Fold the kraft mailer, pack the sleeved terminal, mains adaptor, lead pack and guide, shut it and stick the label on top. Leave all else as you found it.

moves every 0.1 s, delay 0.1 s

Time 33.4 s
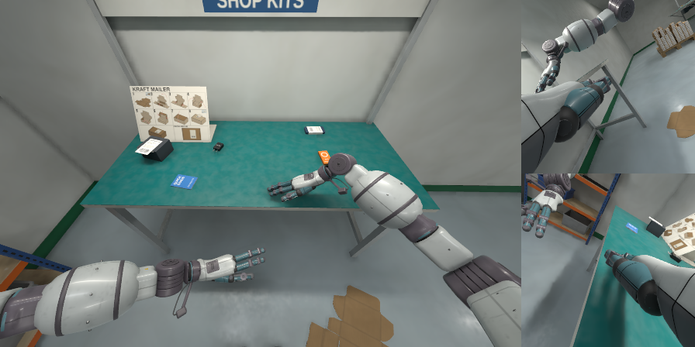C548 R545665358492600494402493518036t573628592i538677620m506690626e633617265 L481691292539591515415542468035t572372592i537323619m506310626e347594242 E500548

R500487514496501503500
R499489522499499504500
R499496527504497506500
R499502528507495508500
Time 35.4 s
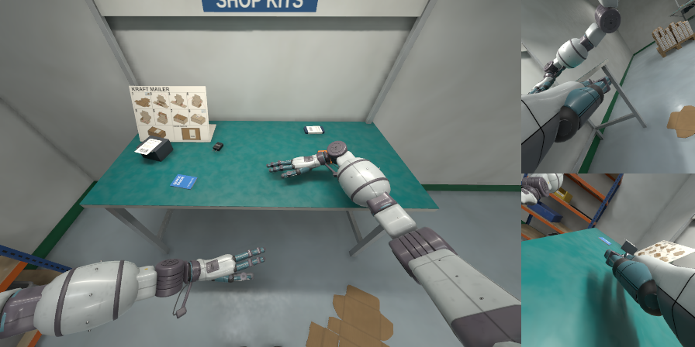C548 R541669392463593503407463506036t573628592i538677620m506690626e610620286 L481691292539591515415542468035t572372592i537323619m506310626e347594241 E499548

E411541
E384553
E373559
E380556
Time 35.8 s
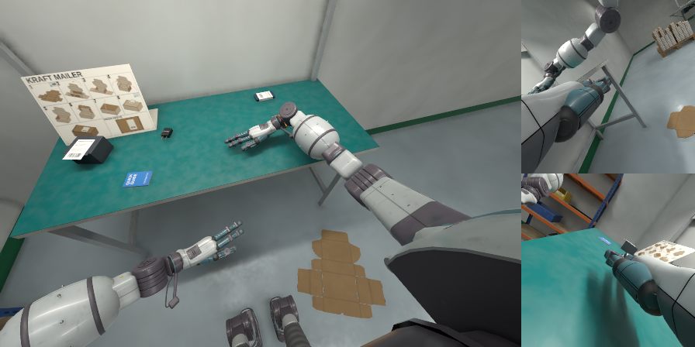C557 R481665397465593490411463473036t573628592i538677620m506690626e583617322 L460688282531591528432542440035t572372592i537323619m506310626e353591187 E479558

E404545
E439528
hold
hold
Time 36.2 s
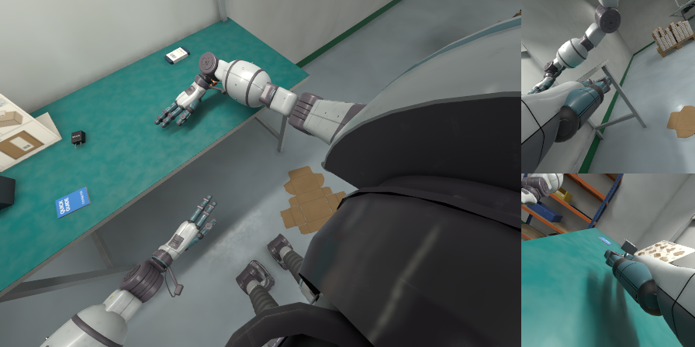C568 R420662380471593477428463441036t573628592i538677620m506690626e543614349 L444685266518591538460542419035t572372592i537323619m506310626e381588137 E456568

hold
hold
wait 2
R501486499500501500500 L499478501499498499500
R503472497500502499500e514494507 L498457502498496499500
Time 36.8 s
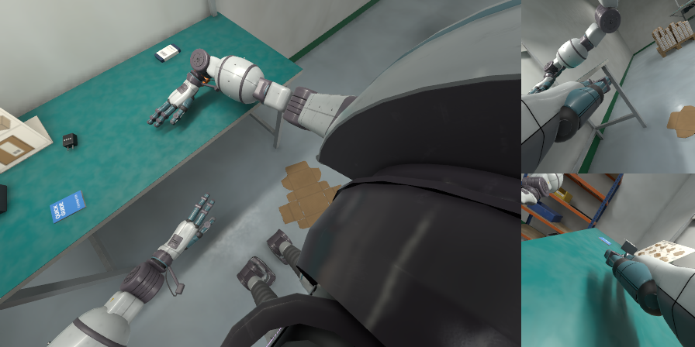C568 R416662378472593476429463440036t573628592i538677620m506690626e540614350 L444685264517591538462542418035t572372592i537323619m506310626e383588134 E455569

R506466494500506499500e522493507 L497451504495492499500
R508471491500509498500 L497459505492488499500
R509474489500511497500 L496463507491485498500
R509475489501512497500 L494465507491484498500
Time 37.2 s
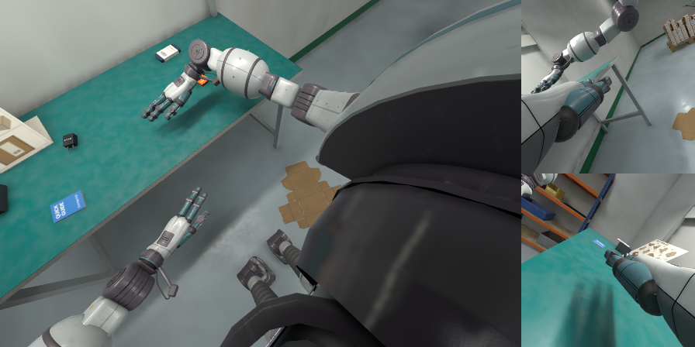C568 R418651376472594479424465445036t573628592i538677620m506690626e548612353 L442667266515593534472537411035t572372592i537323619m506310626e379578133 E455569

R510476487501512498500 L493466508492484498500
R511475485500511498500 L492466510492484499500
R513475484500511497500 L491468511491484499500e491498515
R514475483501511497500 L489469513491485499500
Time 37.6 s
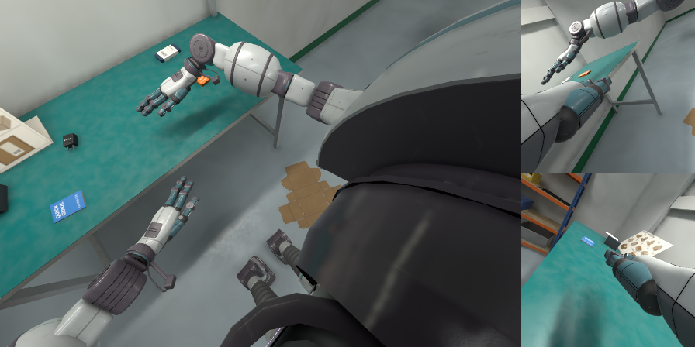C568 R422640371473595485414469459036t573628592i538677620m506690626e561611353 L439653269511596524495525403035t572372592i537323619m506310626e377575134 E455569

R516476482501511498500 L486472515491485499500
R515478482500510498500 L489480512493488499500
R510485488500506499500 L494489507
L498498502499498500500
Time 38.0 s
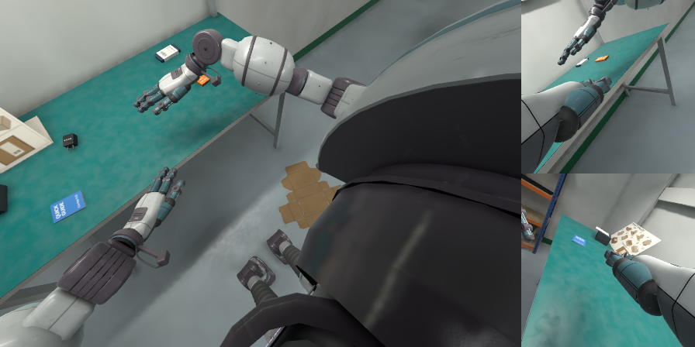C568 R428630364475596491407474474036t573628592i538677620m506690626e572608354 L434642274509599514516512402035t572372592i537323619m506310626e373576142 E455569

L499500501500500500500
hold
hold
hold
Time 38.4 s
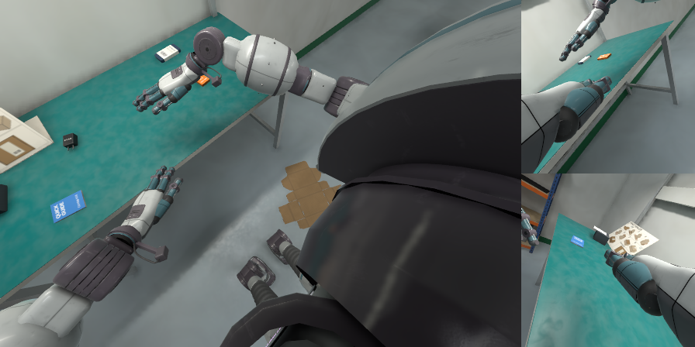C568 R429628363475596492407474475036t573628592i538677620m506690626e573607354 L434641274509599513518511402035t572372592i537323619m506310626e373576143 E455569

hold
R500499500
L501501500
hold
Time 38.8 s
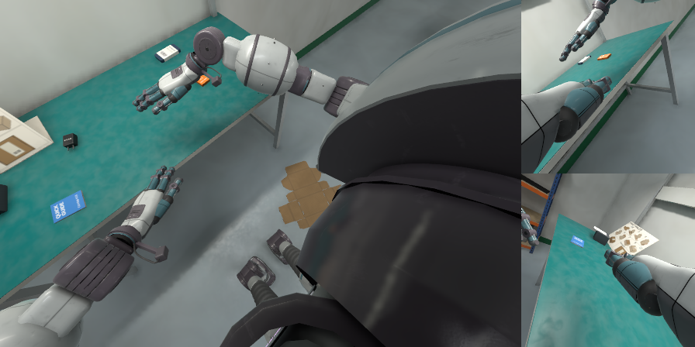C568 R429628363475596491407474475036t573628592i538677620m506690626e573607354 L434641274509599513517511402035t572372592i537323619m506310626e373576143 E455569

hold
hold
R500494499500503499500 L483493510497495500500
R499488499500506498500 L465487520494490499500
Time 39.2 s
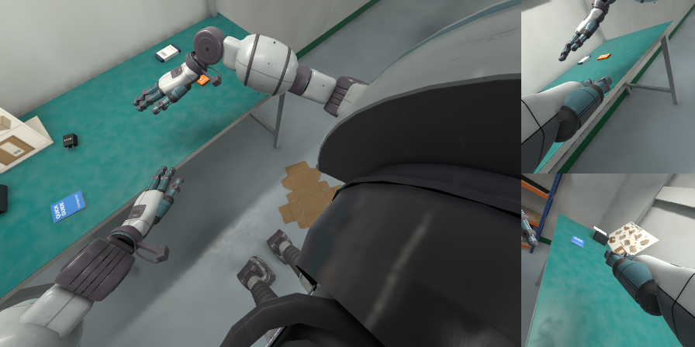C568 R429628363475596491407474476036t573628592i538677620m506690626e573607354 L433641275509599513518511402035t572372592i537323619m506310626e373576143 E455569

R499484500501507498500 L457484526493488498500e486492525
R499486499501506498500 L457484526493488499500e486492527
R499485499500506498500 L458484526493488499500e488493528
R499484499500506499500 L457483526493488499500e490494528
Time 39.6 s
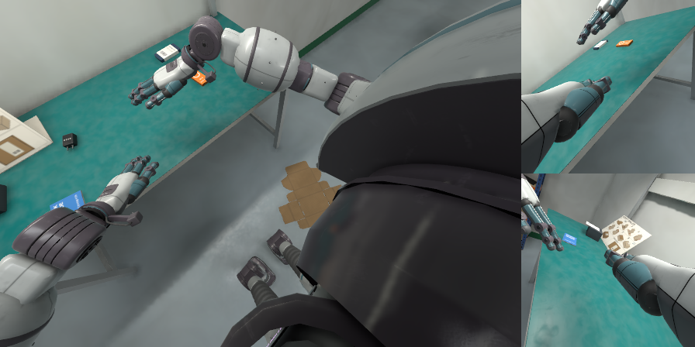C568 R429621362478597495404477484036t573628592i538677620m506690626e573606355 L416635285509599504535501406035t573372592i537323619m506310626e368573152 E455569

R499484499501506499500 L457484526493488499500e490495529
R499486498501506498500 L458485525493488500500e490495530
R498485499501507498500 L457485526494488500500e491494530
R498485499501507499500 L457484526494488500500
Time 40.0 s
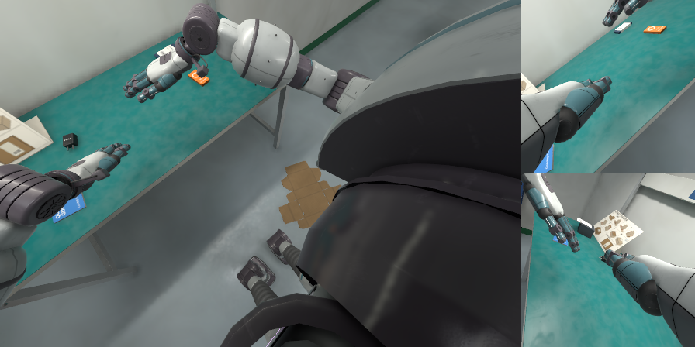C568 R429615362480598497402479493036t573628592i538677620m506690626e572604357 L398628295511599495550490414035t573372592i537323619m506310626e364571165 E455569

R499485499501506499500 L457484526493488499500
R499485499500506498500 L457484525493489499500
R499485499500506498500 L458485525493489500500e494491534
R499486499501506498500 L460486524494489500500e495490533
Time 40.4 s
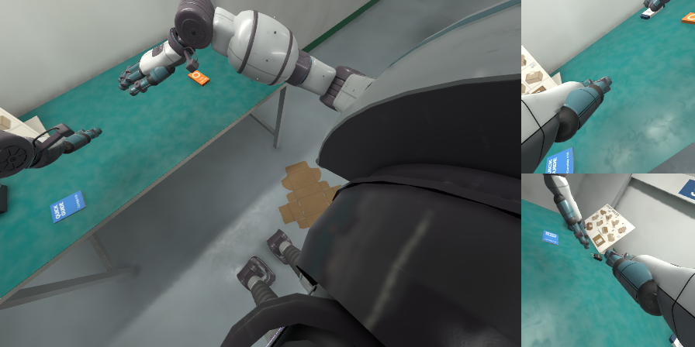C568 R428609362482598500402482503036t573628592i538677620m506690626e569603358 L380622306515598487564481425035t573372592i537323619m506310626e361569178 E455569

R499491499 L475491516496493500500
R500497500500501500500
L500500499
L501499499501500501500
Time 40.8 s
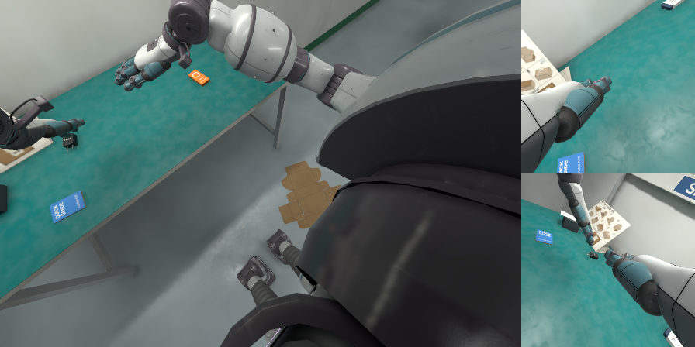C568 R428606362483598501402483507036t573628592i538677620m506690626e567602359 L372619311517597484570476432035t573372592i537323619m506310626e360566188 E455569

hold
Rt512491505i497494507m499493507 L500501500
Rt527462524i491485515m499446529
Rt517426547i487466527m500389512
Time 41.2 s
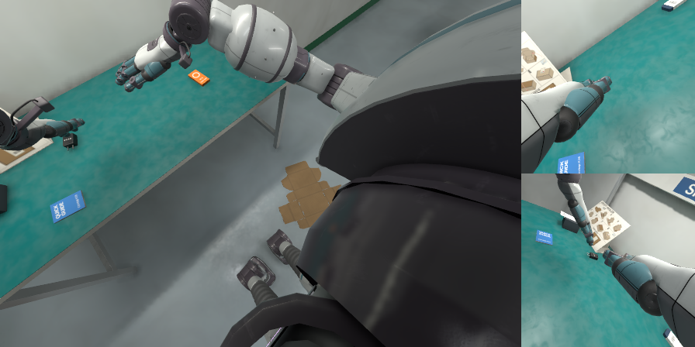C568 R428606362483598501402482507036t579623595i536674624m506684631e567602359 L372619311517597484570477432035t573372592i537323619m506310626e360566187 E455569

Rt476398555i489466523m502382465
Rt430396538i493476514m503424439
Rt432429515i497483508
Rt457464499
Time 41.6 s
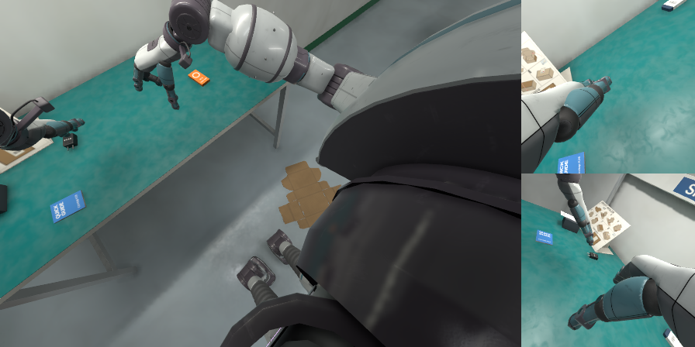C568 R428606362483598501402482507068t550509655i523638649m508556602e567602360 L372619311516597484570477432035t573372592i537323619m506310626e360566187 E455569

Rt485487497m500499496
Rt494495498
Rm500500499
B498499496
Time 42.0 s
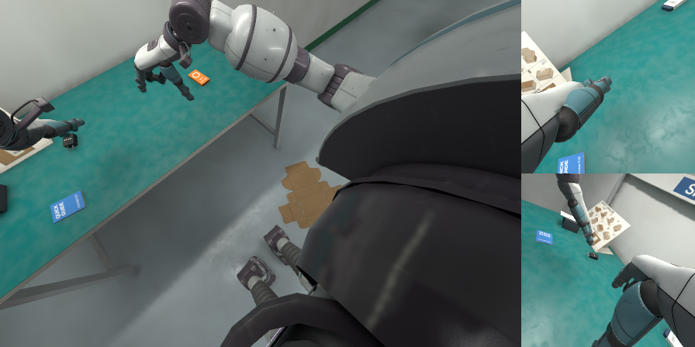C568 R428606362483598501402483507086t522486652i522630653m508554594e567602359 L372619311516597484570477432035t573372592i537323619m506310626e360566187 E455569

B496498488
B492498478
B489497468
B486495460
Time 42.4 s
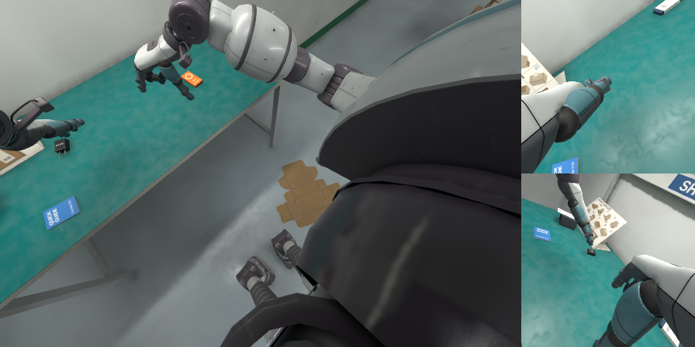C568 R428606362483599501402483507086t521486652i522630653m508554593e565602360 L372619311517597484570477432035t572372592i537323619m506310626e360566185 E455569

B483494452
R501500500 B480494445
B478494438
B476493432
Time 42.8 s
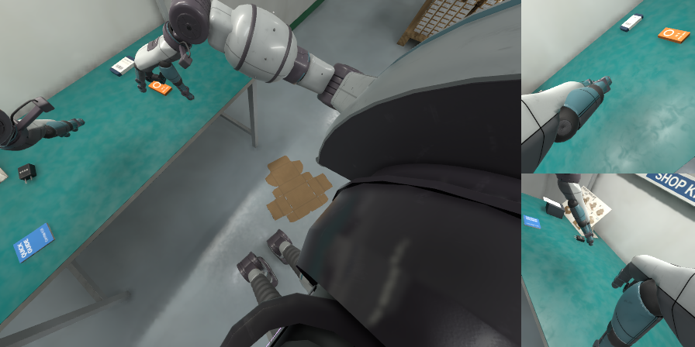C569 R428606362483598501402483507086t521486652i522630653m508554593e563602361 L372619311517597484570477432035t572372592i537323619m506310626e360566184 E455569

B474492427
B472492423
B471492419
B470492417
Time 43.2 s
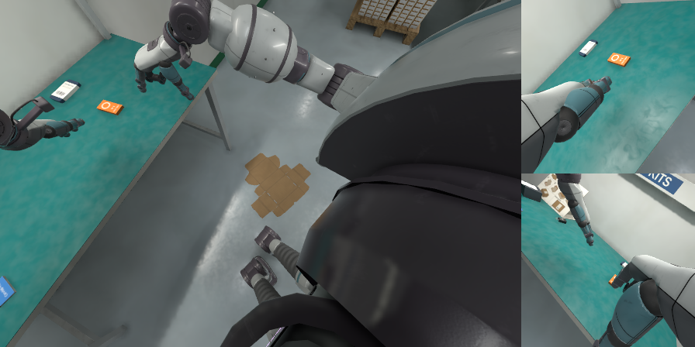C569 R428606362483598501402483507086t521486652i522630653m508554593e561602361 L372619311517597484570477432035t572372592i537323619m506310626e359566183 E455569

B470491416
B470491415
B470492416
B470492417
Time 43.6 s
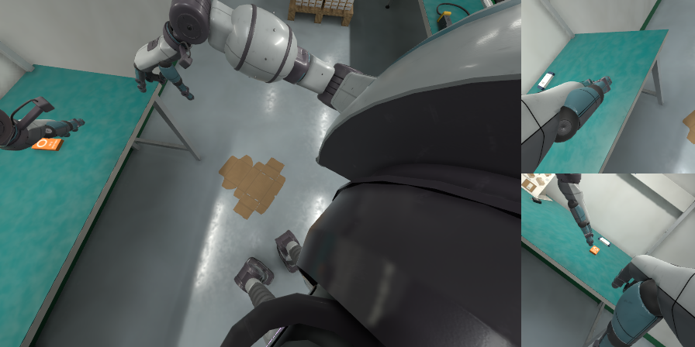C569 R428606362482598501402482507086t521486652i522630653m508554593e567602359 L372619311517597484570477432035t573372592i537323619m506310626e360566187 E455569

B471492420
B473492424
B475493430
B477493435
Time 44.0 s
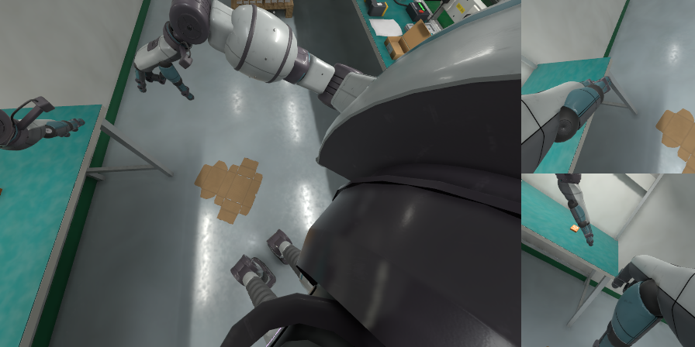C568 R428605362482598501402482507086t521486652i522630653m508554593e567602359 L371619311516597484570477432035t573372592i537323619m506310626e359566187 E455569

B479494441
B482494448
B485495456
B487496464
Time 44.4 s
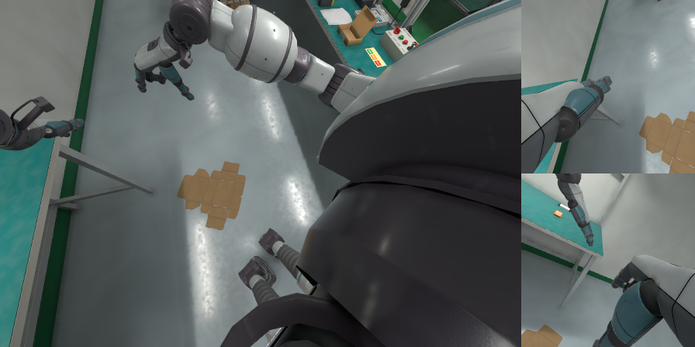C568 R428605362482598501402482507086t521486652i522630653m508554593e564602360 L371619311516597484570477432035t573372592i537323619m506310626e359566185 E455569

B490497472
B494498482
B497499491
hold
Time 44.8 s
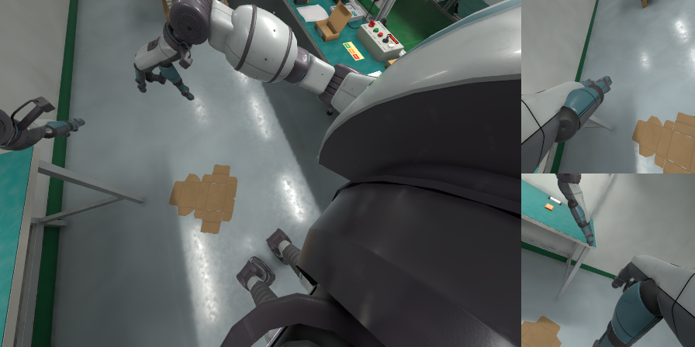C568 R428605362482598501402482507086t521486652i522630653m508554593e566602360 L371619311516597484570477432035t573372592i537323619m506310626e359566187 E455569

hold
hold
hold
hold
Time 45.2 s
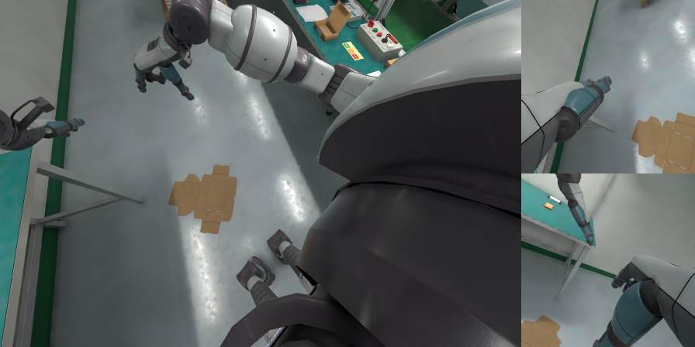C568 R428606362483598501402483507086t521486652i522630653m508554593e567602359 L372619311517597484570477432035t573372592i537323619m506310626e360566187 E455569

hold
hold
hold
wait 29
R500521500t500506502i499490502 L501519501
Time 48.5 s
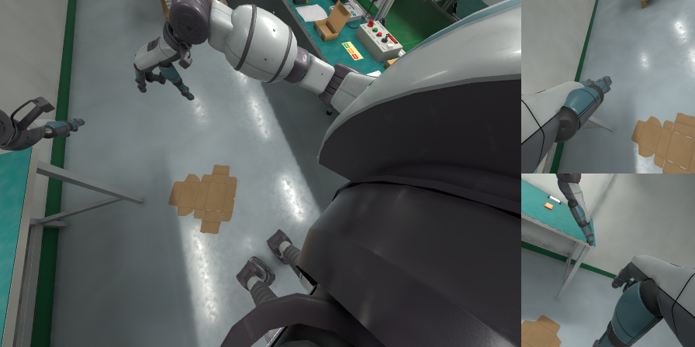C568 R428606362483598501402483507086t521486652i522630653m508554593e567602359 L372619311516597484570477432035t573372592i537323619m506310626e360566187 E455569

R500542500t500509502i499487502 L502539502
R500555500t500512501i500485501 L503551503
R499551500t500511500i500489500 L502547504e506518502
R500551500t500509499i500490500 L503547503e506517503
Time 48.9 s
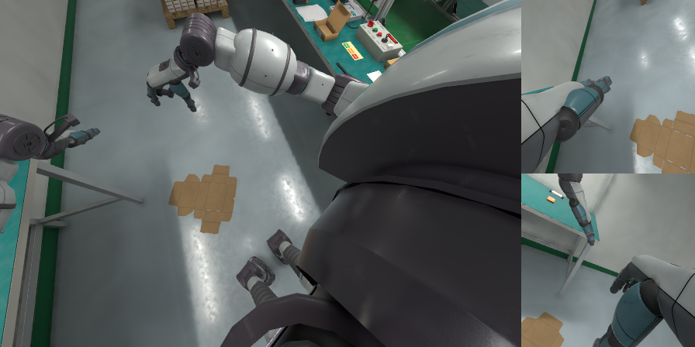C568 R428622362483599501402483507067t522497654i521614655m508554593e570606355 L372634312517597484570477432035t573372592i537323619m506310626e362572188 E455569

R501551499t500509499i500490497 L503548503e507518503
R500551500t500510500i501489492 L503547503
R500551500t500509497i502490486 L503547503
R500552500t501510491i503491484 L503548502
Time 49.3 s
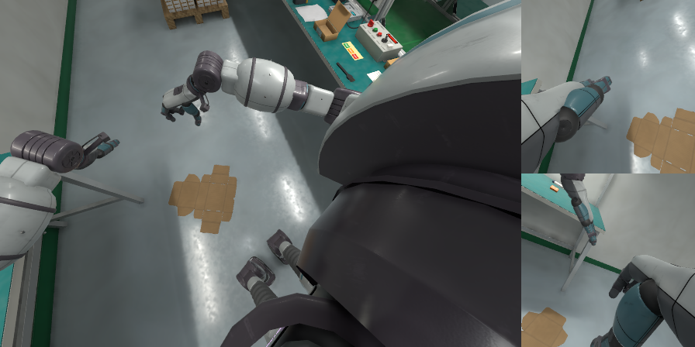C568 R428644362483599501402483507047t522509653i522599649m508554593e574613349 L374654313517597484570477432035t573372592i537323619m506310626e365580189 E455569

R500551500t502511484i501497492 L502548503e509519505
R500551500t502509483i501497495 L503548503e509518507
R500548501t501504490 L502544503e510517506
R500531501t500501499i500499499 L502529501
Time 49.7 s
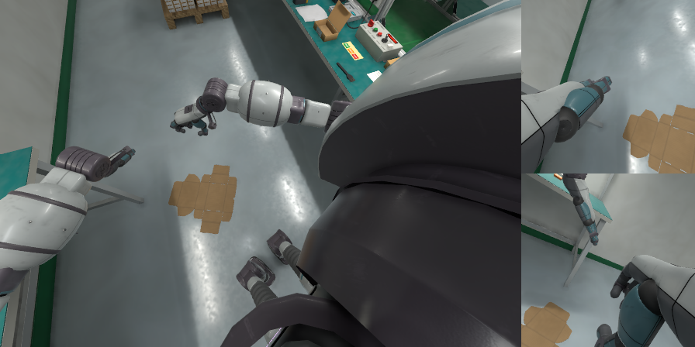C568 R428665362483599501402483507030t524523636i524592636m508554593e575619343 L375674314517597484570477432035t573372592i537323619m506310626e369588192 E455569

R500510500t500505501i501495498m500500497
Rt500502498i500500499m500501500
Rt500504498i500496499m500500499
Rt500499498i499502501m500500502
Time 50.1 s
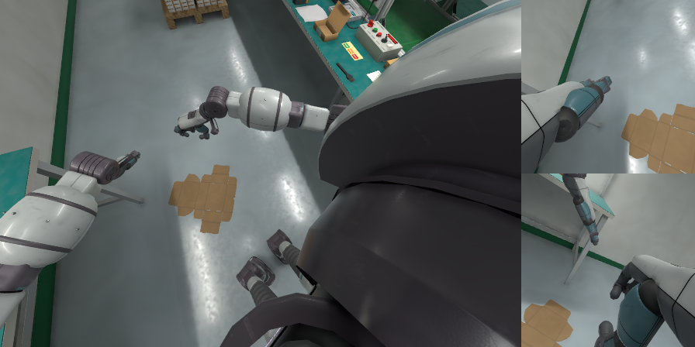C568 R428671362483599501402483507026t524526634i525590634m508555592e574621341 L375679315516597484570477432035t573372592i537323619m506310626e370591193 E455569

Rm500500501
hold
R499500500i500501500 L499500500
hold
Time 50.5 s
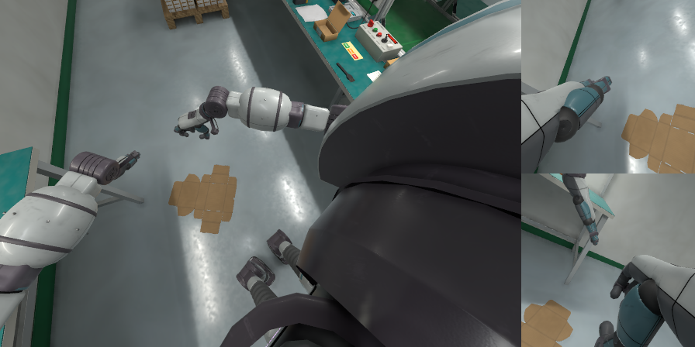C568 R428671362483599501402483507027t524525633i525591635m508555593e574621341 L375679315516597484570477432035t573372592i537323619m506310626e371591193 E455569

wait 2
R500501500 L500501500
R500505500e501505500 L500504500e502509499
R501509499e501509500 L501509499e504519497
R501513499e501514500 L502514498e505526496
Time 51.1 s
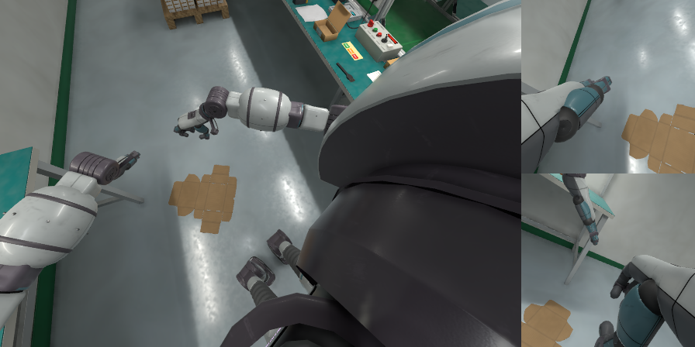C568 R428671362483598501402483507028t524525633i525591635m508555593e574621341 L375679315516597485570477432035t573372592i537323619m506310626e371592193 E455569

R500513500500500500500e501516501 L501514500500500500500e504528497
R501518499e501520501 L501518500e504531498
R501521499e501523501 L500521500e504534498
R500522500e500524501 L500522500e504535498
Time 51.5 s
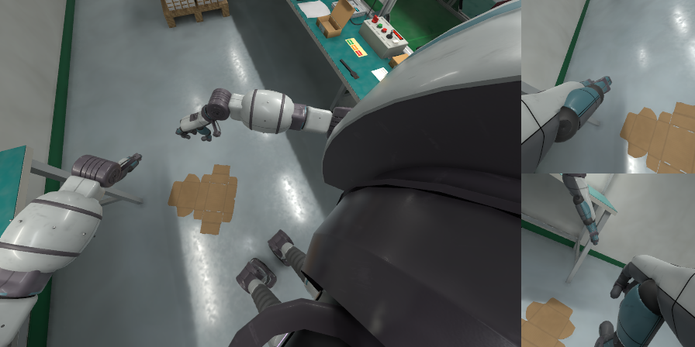C568 R431671359483599501402483507028t524525633i525591635m508555593e577621338 L378679312517597484570477432035t573372592i537323619m506310626e375597189 E455569

R499524500e500525501 L500524499e505536498
R500525500e500525500 L500526500e506536499
R500524500e500524500 L500524501e505534499
R499521501e499523501 L500521501500500500500e504531500
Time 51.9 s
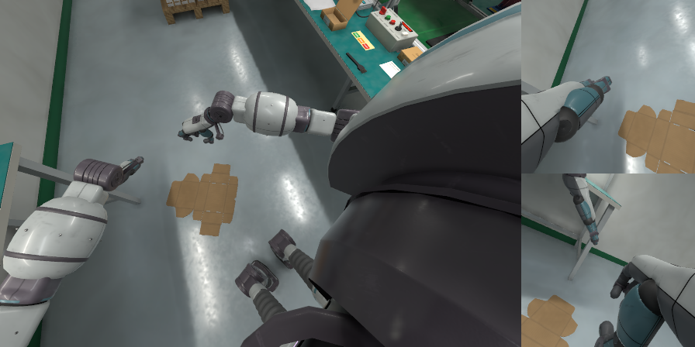C568 R434671356483599501402483507028t524525633i525591635m508555593e580621336 L381679309517597484570477432035t572372592i537323619m506310626e380602185 E455569

R499520501e499522501 L500520500e503529500
R500520500e500522500 L499521500e503528500
R500521500e500522500 L499521500e503527500
R500520500e500521500 L500520500e503526499
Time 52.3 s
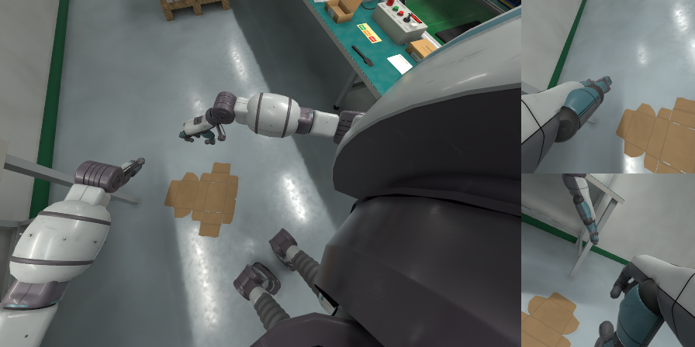C568 R435670355483599501402483507028t524525633i525591635m508555593e582620334 L382678307517597484570477432035t573372592i537323619m506310626e383604183 E455569

R500520500e500521500 L500520500e503526500
R500519500e500521501 L500520500e503526500
R500522500e500521501 L500522500e503527500
R499521500e500521501 L499521500e503526500
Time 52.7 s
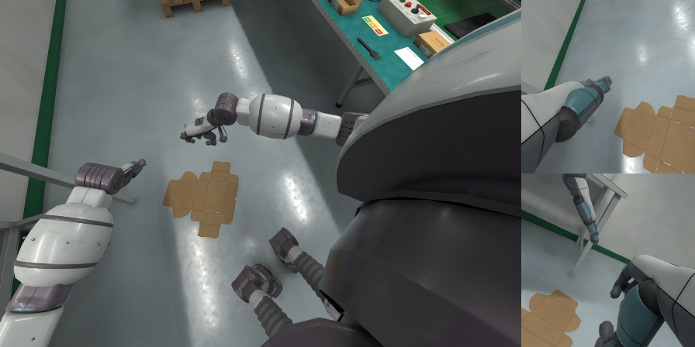C568 R437670353483599501402483507028t524525633i525591635m508555593e583620333 L384678306517597484570476432035t573372592i537323619m506310626e386606181 E455569

R500523500e500522500 L500522500e504527500
R500521500e500522500 L500522500e503527500
R500522500e500522500 L500523500e503527500
R499521501e499521500 L500522500e503526500
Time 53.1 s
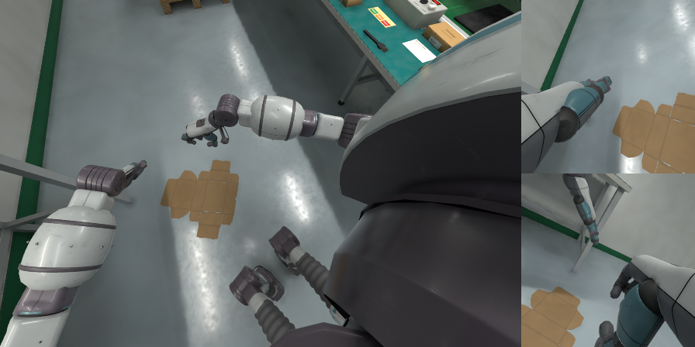C568 R438670352483599501402483507028t524525633i525591635m508555593e585620331 L385678304517597484570476432035t573372592i537323619m506310626e389608179 E455569

R499521500e500521500 L500521500e503526501
R500521500e500521501 L500520501e502526501
R500521500e501522501 L500521500e502526501
R500522500e500522501 L500522500e503527500
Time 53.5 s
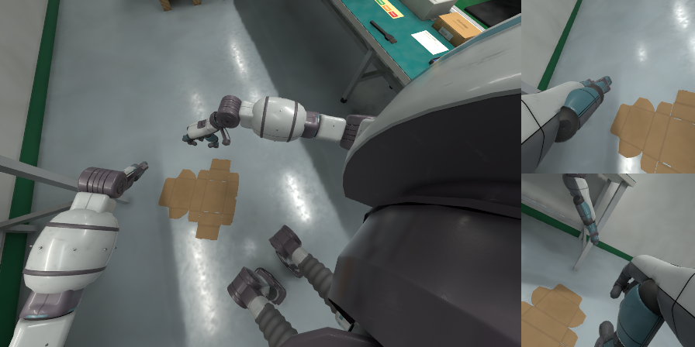C568 R440669350483599501402483507028t524525633i525591635m508555593e586621330 L387678302517597484570476432035t573372592i537323619m506310626e392612177 E455569

R500522500e500522501 L499522500e502527500
R500523500e500523501 L500523500e502528500
R500522500e500523502 L500522500e502528500
R500523500e500523502 L500522500e502528501
